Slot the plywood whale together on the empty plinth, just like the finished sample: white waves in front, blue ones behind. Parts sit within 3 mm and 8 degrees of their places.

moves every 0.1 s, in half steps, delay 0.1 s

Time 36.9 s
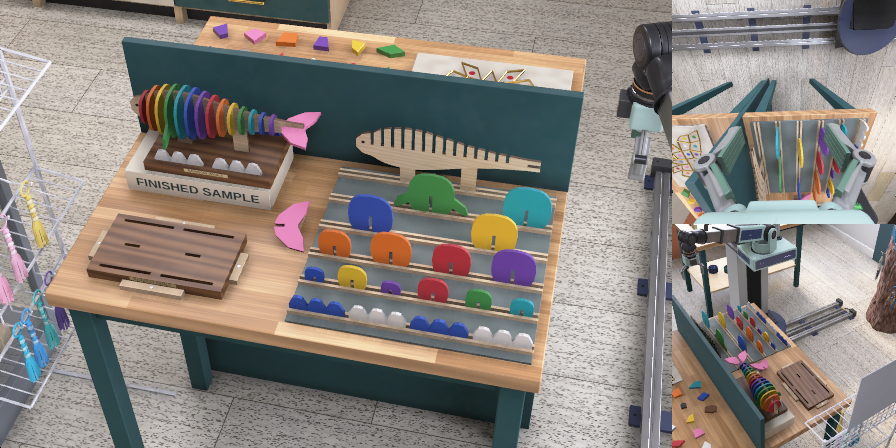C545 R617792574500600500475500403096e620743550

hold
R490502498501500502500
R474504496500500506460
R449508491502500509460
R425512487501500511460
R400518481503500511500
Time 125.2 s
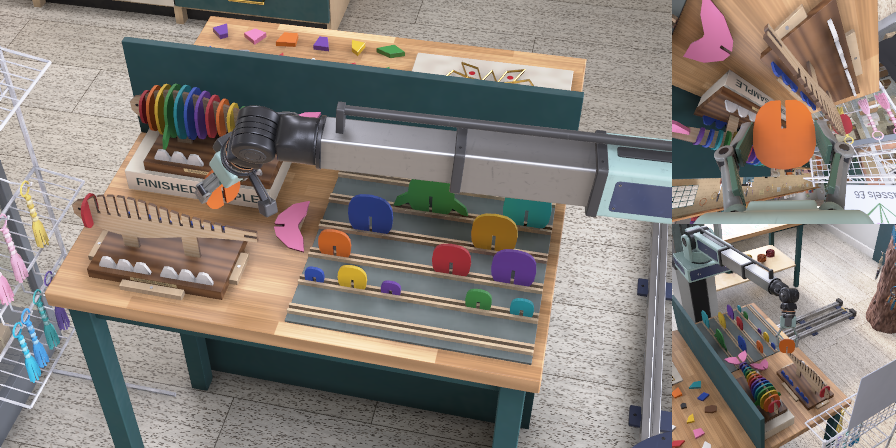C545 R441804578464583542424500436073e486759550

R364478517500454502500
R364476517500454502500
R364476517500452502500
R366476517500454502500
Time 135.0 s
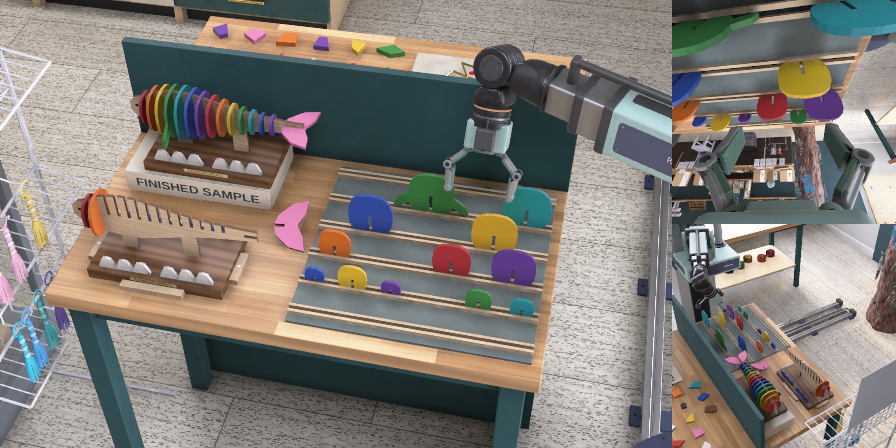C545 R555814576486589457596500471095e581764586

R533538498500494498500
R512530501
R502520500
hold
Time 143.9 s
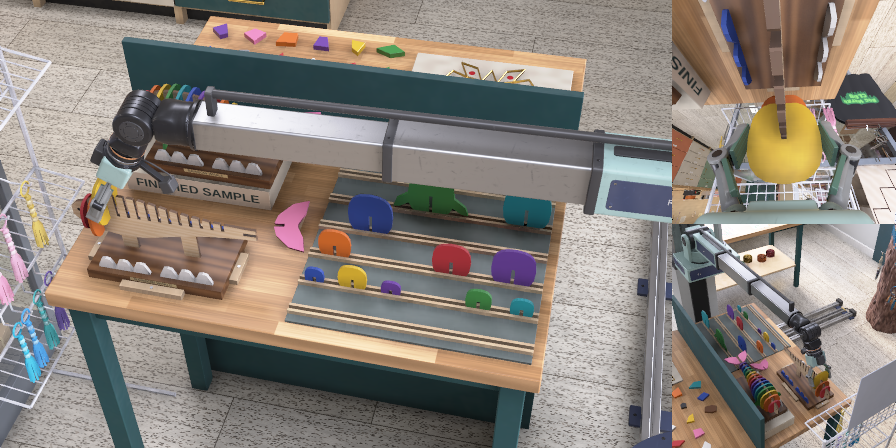C545 R386818584456589511474499403082e435767573

hold
R500516498
R498528500
R498540500
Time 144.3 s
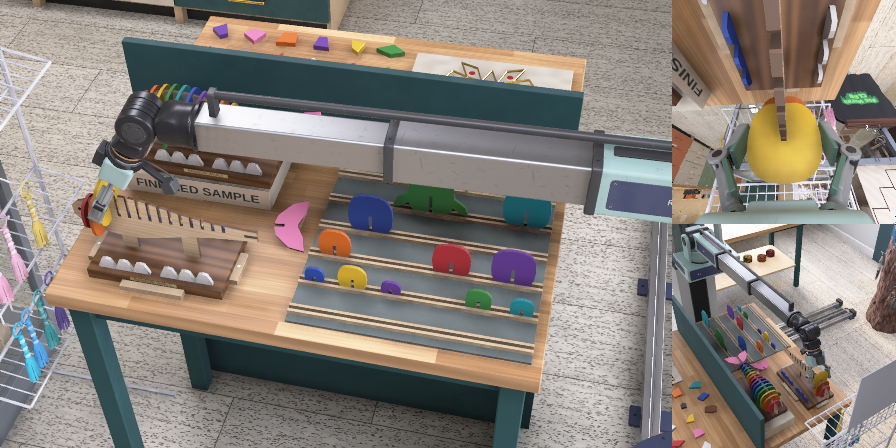C545 R387818584456589511474499403082e436767573

R498544500
R500544500
R500538500
R500528500
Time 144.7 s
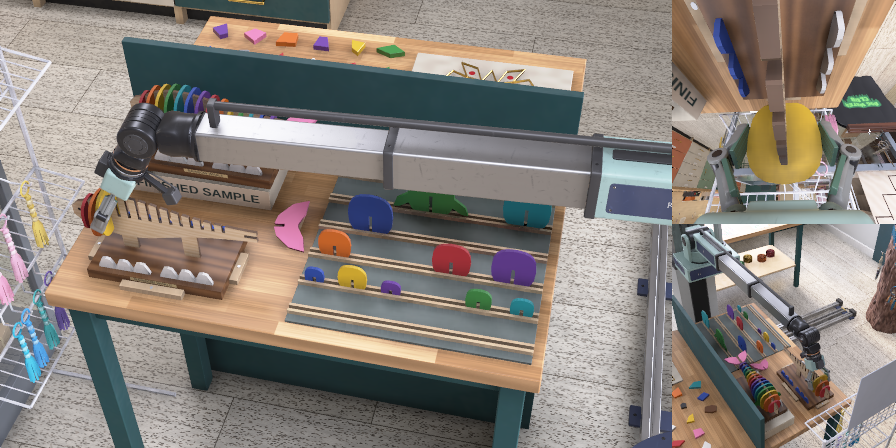C545 R386824584456589511474499403082e436773573

R500518500
hold
hold
R498506500
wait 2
R500502500
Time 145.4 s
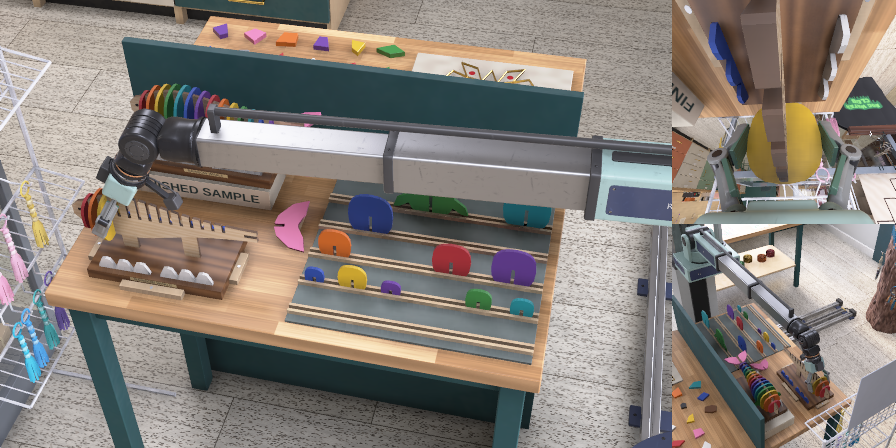C545 R386827584456589511474500403082e436776573

hold
hold
hold
R500500500
hold
hold
hold
R500500500500500500513
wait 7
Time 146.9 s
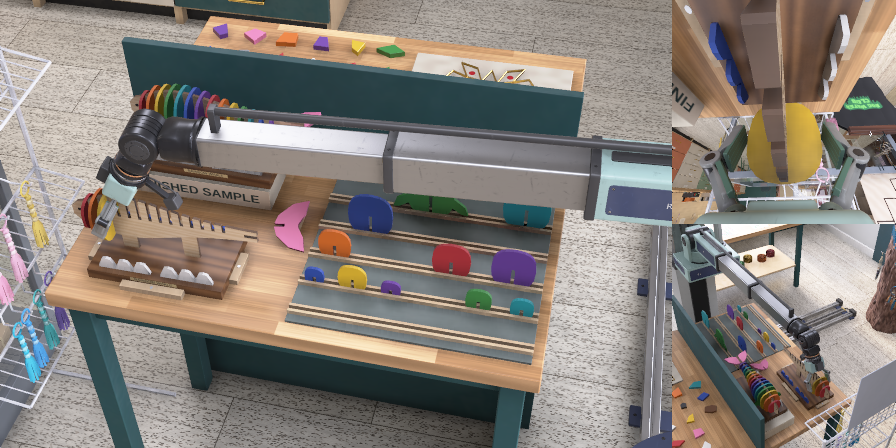C545 R387827584456589511474500403090e436776573

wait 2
R500488500
R500472500
R500442500
R508420502500502500500
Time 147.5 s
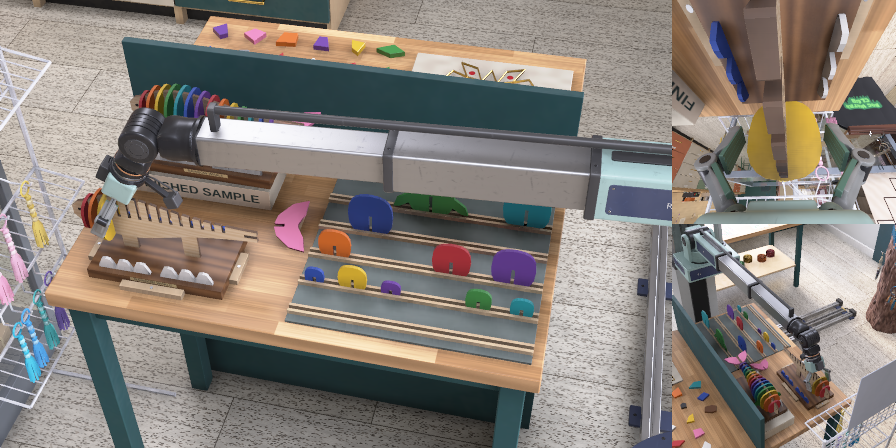C545 R386826584456589511474499403095e436774573

R542418506500510500500
R584432511500520500500
R618458515500532500500
R636480516500540500500
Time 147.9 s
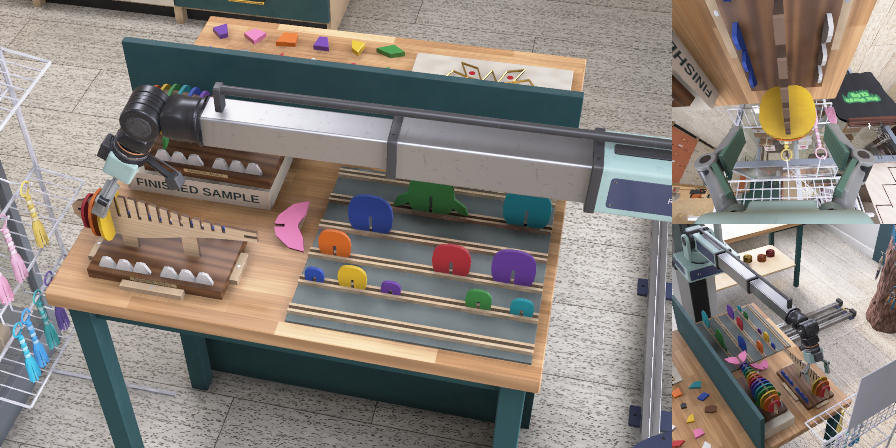C545 R389815585456589512472500404095e441763572

R640496517500544500500
R642500518500546500500
R642500519500546500500
R642500519500548500500
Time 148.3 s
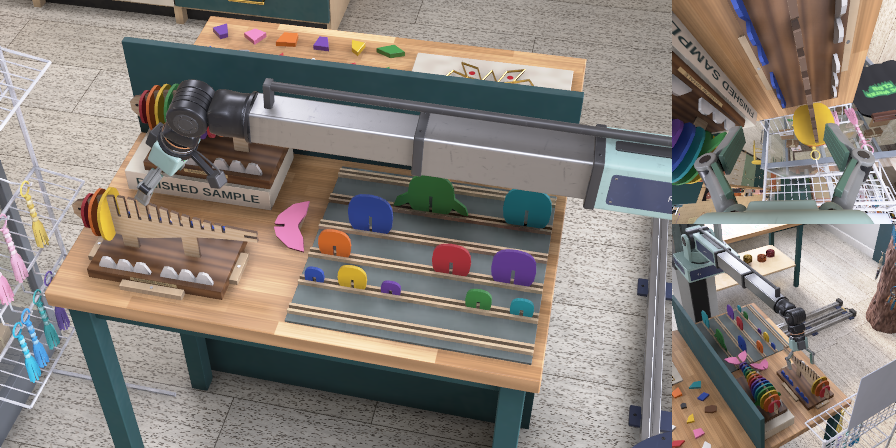C545 R414811588461589523449499414095e461761569

R642502519500548498500
R642500518500548498500
R642500518500546498500
R644500518500546498500
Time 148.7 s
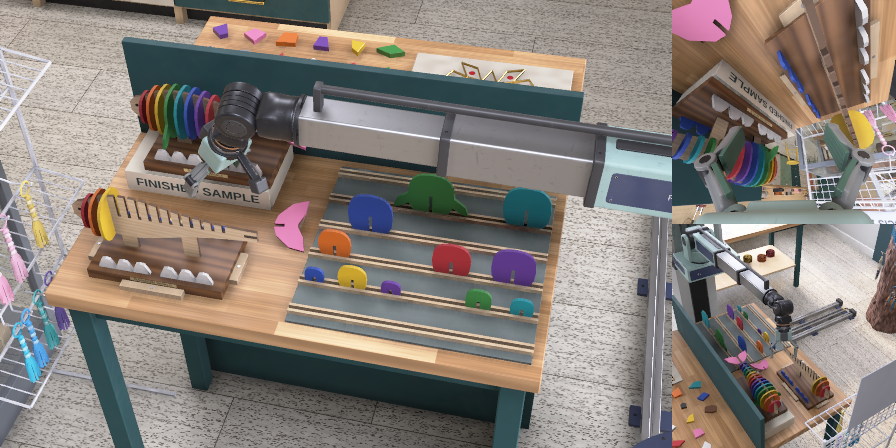C545 R438811591468589532427499431095e480761567

R644502518500546500500
R644502518500546500500
R644502518500546500500
R642500518500546498500
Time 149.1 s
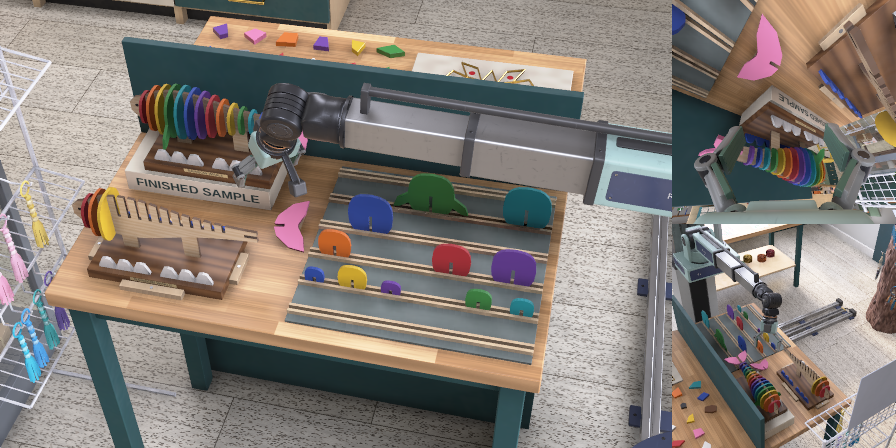C545 R461811594478589539412499452095e498762565

R642500518500548498500
R642500518500548498500
R642502518500548498500
R644502518500546498500
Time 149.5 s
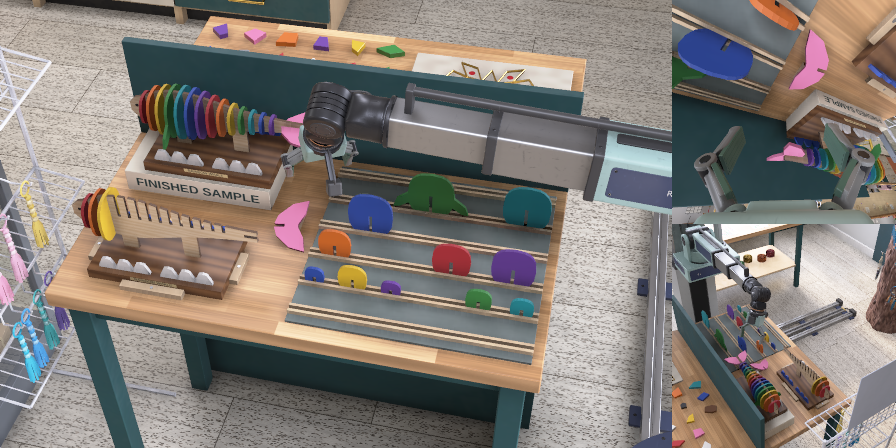C545 R485811597489589544403499477095e515762565

R644502518500546498500
R644500516500546498500
R643502516500544500500
R639506515500538500500
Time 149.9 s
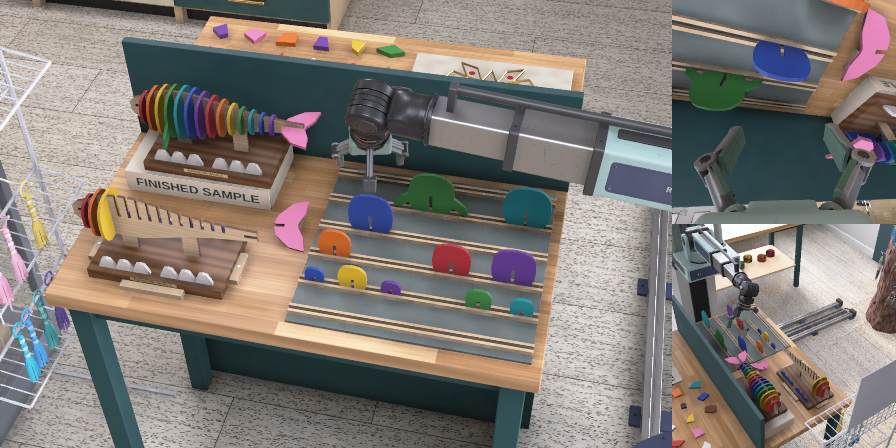C545 R506811599500589545400500500095e532762566

R623518513500530500500
R602530512500520498500
R566538508500512498500
R534538504
